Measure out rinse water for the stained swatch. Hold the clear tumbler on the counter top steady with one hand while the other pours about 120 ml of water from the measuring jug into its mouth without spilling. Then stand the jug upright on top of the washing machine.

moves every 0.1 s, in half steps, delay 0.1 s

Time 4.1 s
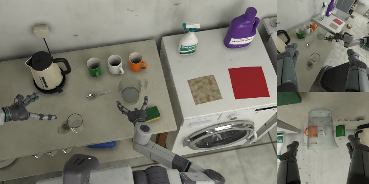C564 R495887428479541589403501476126t500425646i512574647m488574647e583870320 L401819392572554544562479425126t500575645i512426647m488426647e324859317

hold
R500496498500502500500
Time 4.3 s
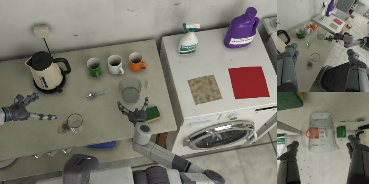C564 R495888427479542588403500477126t500425646i512574647m488574647e583871319 L401819392572554544562479425126t500575645i512426647m488426647e324859317

hold
hold
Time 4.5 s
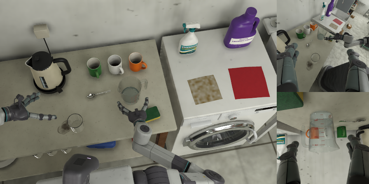C564 R495888427480543588402500478126t500425646i512574647m488574647e582871319 L401819392572554544562479425126t500575645i512426647m488426647e324859317

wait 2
R501496496
R501494496
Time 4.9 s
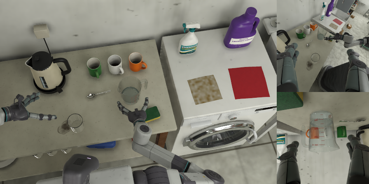C564 R495888427480543588402500478126t500425646i512574647m488574647e582871319 L401819392572554544562479425126t500575645i512426647m488426647e324859317

hold
hold
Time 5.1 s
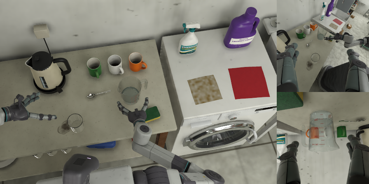C564 R495887427480543588402500478126t500425646i512574647m488574647e582871319 L401819392572554544562479425126t500575645i512426647m488426647e324859317

hold
R499502508 L501508496t500499500i500501500m500501500
R496508522 L499520494502500502500t500493503i500506502m500506502
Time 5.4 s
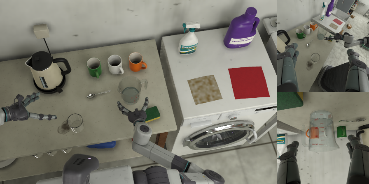C564 R495887427480543588402500478126t500425646i512574647m488574647e582871319 L401819392572554544562479425126t500575645i512426647m488426647e324859317

R491518539 L499540494501500506500t500498500i500502500m500502500
R489524553 L497558493500500510500t500493502i500505502m500505502
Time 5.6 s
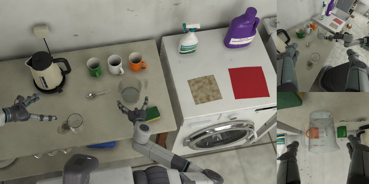C564 R495888430480542588402500478126t500425646i512574647m488574647e581872321 L401822391572554544562479424126t500574646i512427647m488427647e323860315

R486526557 L497580491502500513500t500502498i500499499m500499499
R487524553 L498592489502500513500t500502499
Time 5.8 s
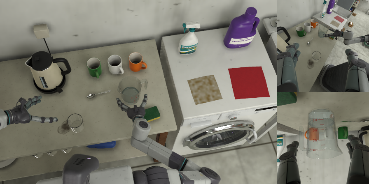C564 R494891435480543588402500478126t500425646i512574647m488574647e578875324 L401828391570556544563482424124t500571647i512430647m488430647e323862311

R491520541 L498596489502502514500e506528442
R493514531 L498596489502502514500e507524444
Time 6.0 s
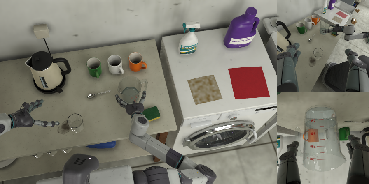C564 R492894441480542588402500478126t500425646i512574647m488574647e574878327 L401838390567559545564485424125t500571646i512430647m488430647e323864304

R496508522 L498600489502500514500e508520442
R498504514 L499598492502500514500e507514446
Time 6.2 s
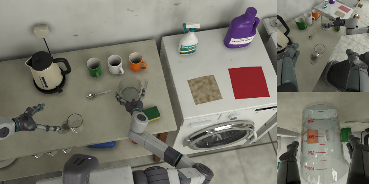C564 R491896445480543588402500478126t500425646i512574647m488574647e572879329 L400849390564562545564489424126t500573646i512429647m488429647e324867298

L503598494502500514500e509514457
R500498500 L506598499502500514500
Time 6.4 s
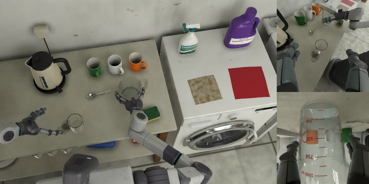C564 R491897447480543588402500478126t500425646i512574647m488574647e571879330 L400860389561565545564493424126t500573646i512428647m488428647e325869292

L513590504502500511500
L518582511501500508500
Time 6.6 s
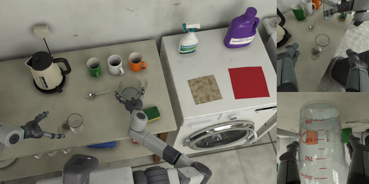C564 R491897447480543588402500478126t500425646i512574647m488574647e571880330 L400871389558568546564497424126t500573646i512428647m488428647e326870288

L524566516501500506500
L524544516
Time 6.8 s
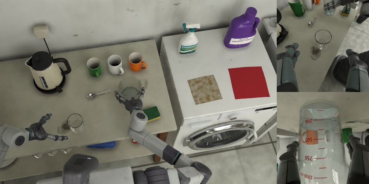C564 R491897447480543588402500478126t500425646i512574647m488574647e571880330 L402880390556569546564499423126t500573646i512428647m488428647e327872286

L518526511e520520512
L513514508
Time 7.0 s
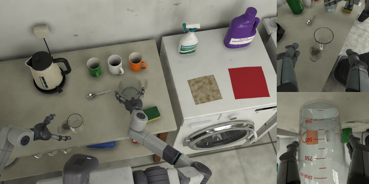C564 R491897447480543588402500478126t500425646i512574647m488574647e571880330 L405886392555570546564500423126t500573646i512428647m488428647e329874287

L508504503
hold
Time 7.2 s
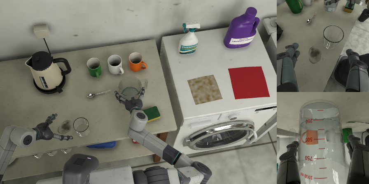C564 R491897447480543588402500478126t500425646i512574647m488574647e571879330 L406888393555570546564500423126t500573646i512428647m488428647e331876288

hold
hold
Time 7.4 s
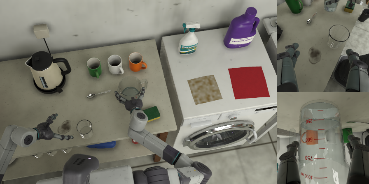C564 R491897447480542588402500478126t500425646i512574647m488574647e571879330 L406888393555570546564500423126t500573646i512428647m488428647e331876288

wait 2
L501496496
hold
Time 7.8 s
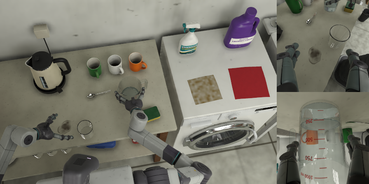C564 R491897447480543588402500478126t500425646i512574647m488574647e571879330 L406888393555570546564500423126t500573646i512428647m488428647e331876288

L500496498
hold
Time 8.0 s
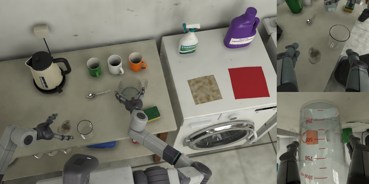C564 R491897447480543588402500478126t500425646i512574647m488574647e571879330 L406888393555570546564500423126t500573646i512428647m488428647e331876288

hold
Rt500503500i500497500m500497500 L511502498500504500500t500497500i500503500m500503500
Rt500508500i500492500m500492500 L523508496500508500500t500491500i500508500m500508500
